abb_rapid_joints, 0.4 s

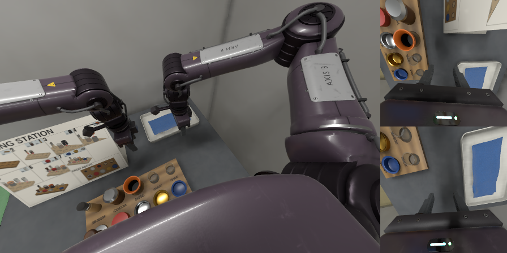R joints 112 30 -114 109 -72 14 77, 445 -106 186, 0 1 -100, 100 1 0, 48. L joints 111 30 -113 109 -72 13 -103, 446 103 187, 0 0 -100, 100 0 0, 48. Torso joints 778. Base. Camera 126 -29 658, 54 -21 -81, -36 -93 0
T_ROB_R: MoveAbsJ [111.9,29.8,-113.8,109.1,-71.6,13.6,77.3], vmax, fine, tool0;
T_ROB_R: g_MoveTo 47.9;
T_ROB_L: MoveAbsJ [111.5,29.8,-113.3,108.8,-72.3,13.3,-102.7], vmax, fine, tool0;
T_ROB_L: g_MoveTo 48.2;
Set_torso [777.6];
Set_base [0.0,0.0,0.0];

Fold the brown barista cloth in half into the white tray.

T_ROB_R: MoveAbsJ [111.9,29.8,-113.9,109.0,-71.6,13.6,77.2], vmax, fine, tool0;
Set_base [-15.8,52.2,0.3];
